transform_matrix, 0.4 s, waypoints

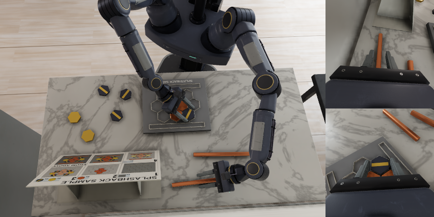R 482 154 40, 4 78 -63, 100 -5 0, 59. L 731 310 54, 40 -67 -62, -86 -52 0, 33. Base. Camera 897 208 1091, -34 -15 -93, -41 91 1
right matrix: 0.035 0.999 0.037 0.482 0.628 -0.051 0.776 0.154 0.777 -0.004 -0.629 0.040; gripper: 0.059
left matrix: 0.321 -0.857 0.403 0.731 -0.529 -0.515 -0.674 0.310 0.786 0.003 -0.619 0.054; gripper: 0.033
base: 0.000 0.000 0.000

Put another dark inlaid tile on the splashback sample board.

right matrix: 0.070 0.994 0.079 0.493 0.627 -0.106 0.772 0.129 0.776 -0.005 -0.631 0.077; gripper: 0.067
left matrix: 0.321 -0.857 0.403 0.731 -0.530 -0.515 -0.673 0.310 0.785 0.002 -0.619 0.054
